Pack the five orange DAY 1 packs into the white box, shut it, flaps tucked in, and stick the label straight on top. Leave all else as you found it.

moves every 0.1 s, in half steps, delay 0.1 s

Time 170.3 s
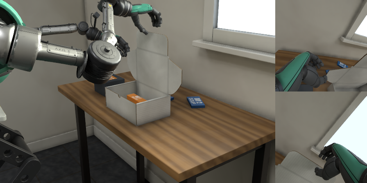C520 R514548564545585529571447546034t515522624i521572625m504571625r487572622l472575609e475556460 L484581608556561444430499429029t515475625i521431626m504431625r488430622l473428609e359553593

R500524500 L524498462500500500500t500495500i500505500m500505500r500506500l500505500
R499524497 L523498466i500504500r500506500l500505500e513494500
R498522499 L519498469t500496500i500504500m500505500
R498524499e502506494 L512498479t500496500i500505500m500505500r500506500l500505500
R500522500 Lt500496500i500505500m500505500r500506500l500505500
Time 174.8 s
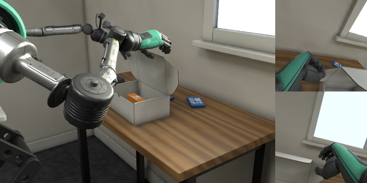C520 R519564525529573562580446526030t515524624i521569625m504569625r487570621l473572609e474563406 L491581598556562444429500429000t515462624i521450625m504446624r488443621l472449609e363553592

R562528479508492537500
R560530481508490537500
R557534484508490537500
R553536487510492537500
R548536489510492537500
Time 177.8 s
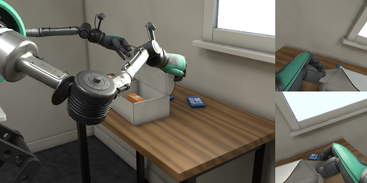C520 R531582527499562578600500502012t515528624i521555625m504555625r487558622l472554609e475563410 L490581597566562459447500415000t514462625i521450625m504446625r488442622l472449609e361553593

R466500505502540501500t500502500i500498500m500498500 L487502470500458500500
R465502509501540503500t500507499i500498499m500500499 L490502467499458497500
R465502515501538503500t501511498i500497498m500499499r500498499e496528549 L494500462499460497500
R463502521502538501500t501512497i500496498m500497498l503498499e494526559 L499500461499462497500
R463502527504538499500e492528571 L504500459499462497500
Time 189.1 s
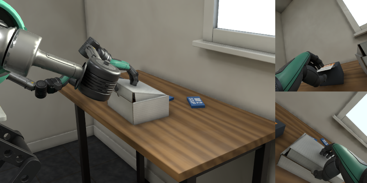C520 R485603549514599507587485546056t515514625i521584626m504587625r488585622l473583609e475565450 L441612596575549545475583451025t515473624i521433625m504433625r487433622l472431609e325572578

R495522496491500520500i501502499m500497500 L488506511517506500500
R497530497l500503499
R499526497i500501500 L500500500
R498514499500500500500m500497500
Rl500501500 L500500500
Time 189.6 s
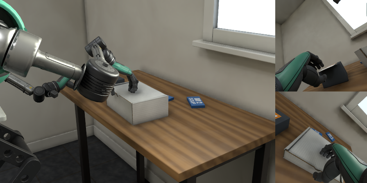C520 R484608549500600501588499547062t515508624i521586625m504586625r488585622l472587609e473566452 L438614599577542548473589464025t515473624i521433625m504433625r487433622l472431609e324572578

hold
Ri500499501
hold
hold
Rm501498501 L501500503
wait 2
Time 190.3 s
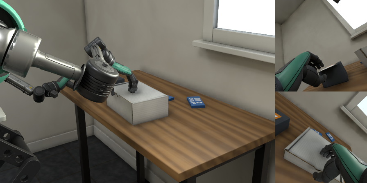C520 R484608549501600501588499547061t515509624i521586626m504585625r488585622l472588609e473566452 L438614599577542548474589463025t515473624i521433625m504433625r487433622l472431609e324572578

hold
R500484500497498503500t500506500i500496499m500494500r500494500l500494500e508486503 L515500512501498498500t500497500i500503500m500504500r500504500l500503500
R503460499497494503500t500512500i500490499m500489500r500489500l500489500 L531500521t500494499i500501500m500501500r500505500l500505500
R516444497499484502500t500513501i500489500m500488500r500488500l500489500 L534498523t500497500m500502500r500502500l500502500
R524450491499472504500t500511500i500488500m500495500r500489500l500490500 L528498518t500495500i500504500m500505500r500505500l500505500
R530466487497464503500t500502500i500496500m500495500r500495500l500495500 L523498514i500504500m500505500r500505500l500505500
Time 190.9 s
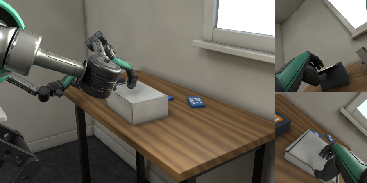C520 R485602548499600500586501552043t515518624i521577625m504575625r488576622l472578609e475563451 L443614602577542549475590463019t515469624i521435625m504435625r487436622l472434609e327574578

R532480488497462503500t500503500i500495500r500497500l500496500 L519500513t500496500m500505500
R532492488497460503500t500501500i500499500m500498500 L512498508t500496500i500504500m500505500r500506500l500505500
R531496490497460501500t500507499i500497500m500499500 Lt500496500i500504500m500505500r500506500l500505500
R532500488496462501500t500501500i500499500 Lt500496500m500505500r500506500l500505500
R530502487496462501500t500504499i500497499m500498499 Lt500496500i500504500m500505500r501500499l500505500
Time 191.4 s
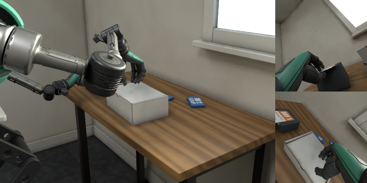C520 R493597545498600496563505578031t515524624i521570625m504570625r488570622l472572609e479559443 L447614605577542549475590464007t515464624i521441625m504443625r487443622l472441609e330576578

R532504488497460501500t500498500i500499500m500499500 L500488500t499500500i500504500m500505500l500504500
R531504490497460501500i500500501e506486487 L500474500i500504500m500500499
R529504489496460501500i500501501 L500462500t500501499i500504500
R529502489496460501500 L500456500i500504500e493476514
R530504487497460501500 L499440497t501495499i500500499m500502500e490468518
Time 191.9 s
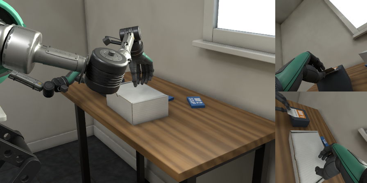C520 R501598542499600491532508594029t515525624i521569626m504569625r488570622l472572609e481556440 L447609605577542549475590463002t515463625i521446625m504446625r488443621l472447609e329574579

R530504487498460499500 L501420498t501491498i500501499m500504500e486460521
R529504489496460499500 L503408497t500499500i500502500m500501500r500501500e486456521
R527504488496462499500 L508402490t500498501m500503500r500504500e489456519
R525502490496468499500 L517404474t500498501i500503500
R518504491498474499500 L530414457502502501500r500504500
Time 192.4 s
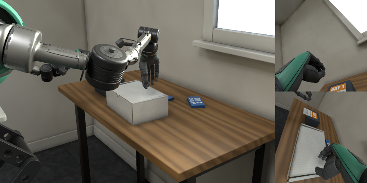C520 R509599539503599488496512599030t515524624i521569626m504569625r488570622l472572609e481554443 L448588604577542549474589463000t515460624i521448626m504447625r488444621l472447609e325563584

R510502495501484498500 L544438439t500495498i500503499r500503500
L556466424502504501500i500504499m500501500
L561490415502504501500e560566481
L562504413504506501500t501496499e568564475
L562516414e569564467
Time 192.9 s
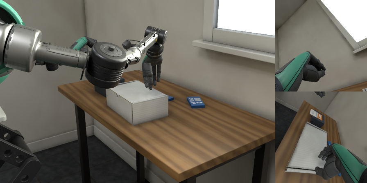C520 R511599538505599488484512598030t515524624i521569626m504569625r488570622l472572609e481554445 L460575587577542548473590465000t515459624i521449626m504450625r488449621l472447609e335572582

L561522415502504501500e569560460
L561524415502506501500e568552458
L559528415502506501500e566546455
L559528417502506501500e567540453
L557528420502504501500e565532453
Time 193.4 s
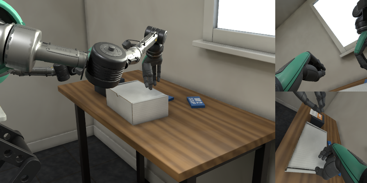C520 R511599538505599488484512598030t515524624i521569626m504569625r488570622l472572609e481554445 L476581565579541546471590469000t515459624i521449626m504450625r488449621l472447609e353587572

L549524432502504501500
L538518445502504501500
L519512469
hold
hold
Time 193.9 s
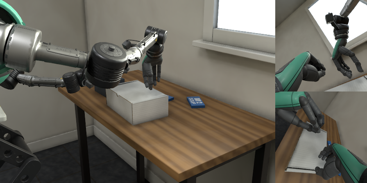C520 R512599538505599488484512598030t515524624i521569626m504569625r488570622l472572609e481554445 L487586549580541544469591471000t515459624i521449626m504450625r488449621l472447609e366593562

hold
hold
hold
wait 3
L497500503
L483508517t500498499i500501499m500499500r499498500l500498500
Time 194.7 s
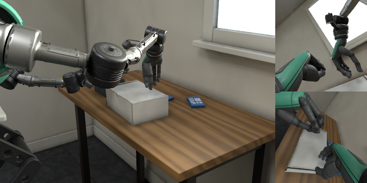C520 R511599538505599488484512598030t515524624i521569626m504569625r488570622l472572609e481554445 L487586549580541544469591471000t515459624i521449626m504450625r488449621l472447609e366593562

L467518535498498499500t500505500i500490502m500492501r499492501l500492501
L447528554498496499500t500512500i500487500m500488500r500490500l500489500
L437534567498496499500t500514500i500485501m500488500r500486500l500487500e434480538
L431538571498496499500i500489499m500490499r501491500e429472539
L430538573498496499500t500505500i500495499r500493500l500494500e431468535
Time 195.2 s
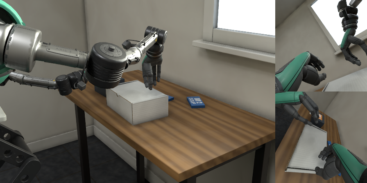C520 R511599538505599488484512598030t515524624i521569626m504569625r488570622l472572609e481554445 L476593562579541545470590469018t515470624i521436626m504438625r487437621l472435609e355590568

L433538572498496499500m500496500e434466530
L433540572498496499500r500499500e440466526
L431538571498496499500e443464523
L431540571498494499500e449462520
L433538572498494499500
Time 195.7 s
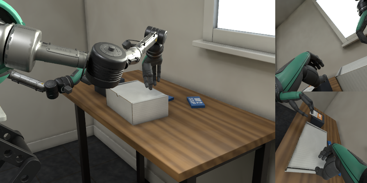C520 R511599538505599488484512598030t515524624i521569626m504569625r488570622l472572609e481554445 L457603581578542547472590466025t515473624i521433625m504433625r488433622l472431609e337581576

L433540572498496499500
L435540571498496499500
L445536568499496497500t500497500i500502500m500502500r500503500l500503500
L479522554t500495500i500505500m500505500r500504500l500504500
L512510538498498499500t500498500i500502500m500502500r500504500l500504500
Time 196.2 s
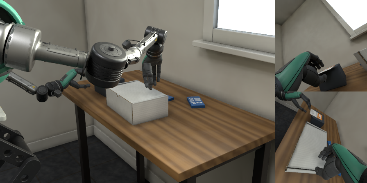C520 R511599538505599488484512598030t515524624i521569626m504569625r488570622l472572609e481554445 L441613599577542548474590464023t515472624i521434625m504434625r488434622l472432609e327572579

L529502527t500495499i499502500
L528500518t500499500i500501500m500501500
L516500510t500496499i500502500
Lt501493498i500504499m500503499
Lt500501500i500501500m500501500
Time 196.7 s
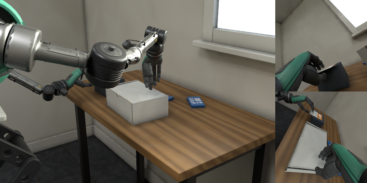C520 R511599538505599488484512598030t515524624i521569626m504569625r488570622l472572609e481554445 L447614605577542549475589463015t515467624i521437625m504437625r488437622l472435609e331574579

hold
hold
hold
hold
L499498497
hold
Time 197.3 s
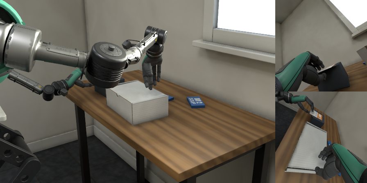C520 R511599538505599488484512598030t515524624i521569626m504569625r488570622l472572609e481554445 L447614604577542549475589463015t515469624i521438625m504438625r488437622l472435609e331574579

hold
hold
L503500503r500502500l500502500
L507500505t500496499i500503499m500501499r500506500l500506500
Lt500499500i500502500m500502500r500502500l500502500
L502500501t500496500i500504500m500504500r500505500l500505500
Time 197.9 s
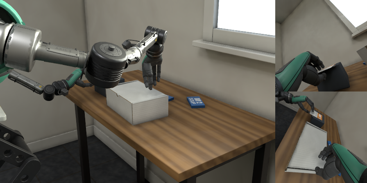C520 R511599538505599488484512598030t515524624i521569626m504569625r488570622l472572609e481554445 L448614605577542549475589463013t515467624i521439625m504438625r488440622l472438609e331574579

Lt500498501r500505500l500505500
Lt500497500i500504500m500505500
L500500500t500496500i500505500m500505500r500500499l500506500
Lt500495500m500505500r500499499
Li500505500m501500500
